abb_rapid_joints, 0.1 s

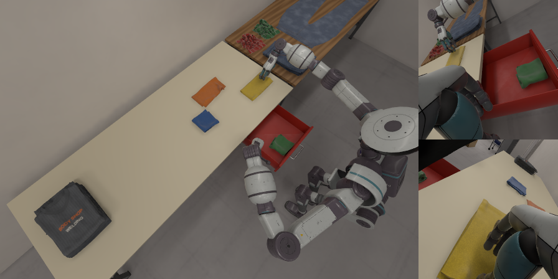R joints 114 32 -66 36 109 -91 -86, 938 -325 851, 1 5 -100, 1 100 5, 44, tips 21 26 153, 30 90 155, 6 90 154. L joints 135 78 -96 117 116 -63 -39, 601 307 935, -1 0 -100, -30 96 0, 44, tips 21 -26 153, 30 -90 154, 6 -90 154. Torso joints 308. Base. Camera 498 891 2178, 27 -33 -90, -74 -67 2
T_ROB_R: MoveAbsJ [114.5,31.5,-65.7,36.1,109.3,-90.8,-85.7], vmax, fine, tool0;
T_ROB_R: g_MoveTo 44.0;
T_ROB_R: Set_thumb [21.2,25.7,153.4];
T_ROB_R: Set_index [29.9,90.0,154.6];
T_ROB_R: Set_middle [5.8,90.1,154.2];
T_ROB_L: MoveAbsJ [135.1,78.4,-95.7,117.4,116.0,-63.0,-38.5], vmax, fine, tool0;
T_ROB_L: g_MoveTo 44.2;
T_ROB_L: Set_thumb [21.3,-25.5,153.4];
T_ROB_L: Set_index [29.5,-90.3,154.4];
T_ROB_L: Set_middle [6.2,-90.0,154.3];
Set_torso [307.5];
Set_base [0.0,0.0,0.0];

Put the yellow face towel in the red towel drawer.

T_ROB_R: MoveAbsJ [113.7,31.3,-65.5,35.6,109.1,-90.3,-86.4], vmax, fine, tool0;
T_ROB_R: g_MoveTo 44.2;
T_ROB_R: Set_thumb [21.4,25.6,153.4];
T_ROB_R: Set_index [29.9,90.1,154.6];
T_ROB_R: Set_middle [5.9,90.2,154.1];
T_ROB_L: MoveAbsJ [135.1,78.4,-95.8,117.4,116.0,-63.0,-38.5], vmax, fine, tool0;
T_ROB_L: g_MoveTo 44.5;
T_ROB_L: Set_thumb [21.5,-25.1,153.5];
T_ROB_L: Set_index [29.5,-90.5,154.5];
T_ROB_L: Set_middle [6.1,-90.1,153.8];
Set_base [-0.1,0.1,0.0];
